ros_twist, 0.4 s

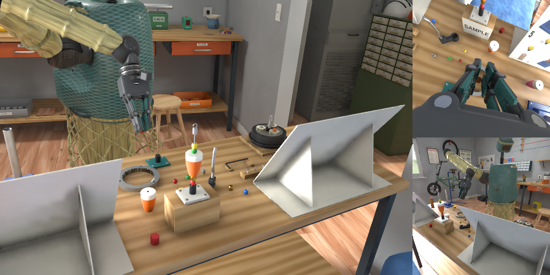R 647 -169 189, 55 -7 -83, -11 -99 1, 13. Camera 1502 -577 613, -72 54 -44, 58 81 5

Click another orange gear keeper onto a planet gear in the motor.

twist: {linear: {x: 0.009, y: 0.265, z: 0.000}, angular: {x: 0.00, y: 0.00, z: 0.17}}
gripper: {position: 0.007}
